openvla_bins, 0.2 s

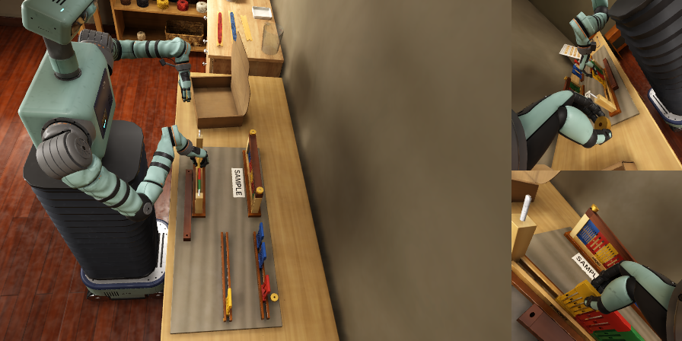R -231 -26 1411, -12 61 78, 99 -1 16, 6, tips 13 29 105, 20 48 105, 5 47 106. L -310 -320 1511, -15 61 78, -43 -75 51, 20, tips 14 -23 104, 20 -55 105, 6 -55 105. Base. Camera 2058, 14 -61 -78

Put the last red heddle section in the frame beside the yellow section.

128 128 128 128 128 128 35 128 124 129 128 131 128 128 131 129 128 128 128 128 128 128 16 128 128 128 128 128 128 128 128 128 128 128 128
